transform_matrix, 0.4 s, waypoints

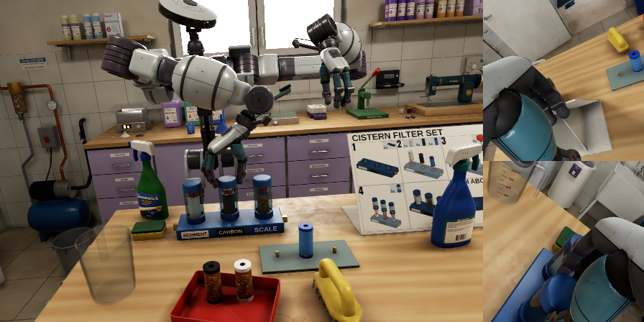R 667 115 164, 0 0 -100, 10 -100 0, 48, tips 22 22 153, 31 92 155, 5 90 154. L 507 474 352, 1 0 -100, -96 -26 0, 46, tips 21 -25 153, 30 -91 155, 5 -92 154. Base. Camera 1613 166 522, -95 0 -31, 2 100 -7
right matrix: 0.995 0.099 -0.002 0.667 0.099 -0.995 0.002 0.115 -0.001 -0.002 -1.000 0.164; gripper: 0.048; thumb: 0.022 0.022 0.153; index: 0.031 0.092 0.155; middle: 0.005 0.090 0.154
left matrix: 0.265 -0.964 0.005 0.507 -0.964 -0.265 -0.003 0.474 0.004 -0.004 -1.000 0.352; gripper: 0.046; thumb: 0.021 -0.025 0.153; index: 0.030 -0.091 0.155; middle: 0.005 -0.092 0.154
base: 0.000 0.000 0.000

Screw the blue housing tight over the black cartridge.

right matrix: 0.987 -0.159 -0.009 0.666 -0.159 -0.987 -0.007 0.116 -0.008 0.009 -1.000 0.164; gripper: 0.034; thumb: 0.025 0.045 0.149; index: 0.030 0.072 0.151; middle: 0.006 0.082 0.152
left matrix: 0.265 -0.964 0.006 0.506 -0.964 -0.265 -0.005 0.475 0.006 -0.005 -1.000 0.352; thumb: 0.021 -0.024 0.153
